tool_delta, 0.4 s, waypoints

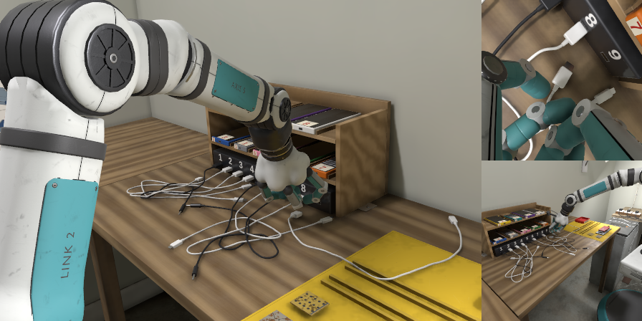R 75 414 868, 19 89 40, 63 20 -75, 34, tips 0 -30 133, -20 7 92, 18 24 133, 14 0 118, 11 -9 118. Base. Camera 459, -2 34 94, 100 7 0

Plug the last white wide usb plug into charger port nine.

R496501507501501500502t500499500i500500500m500500500r498487488l505512488 B500500500
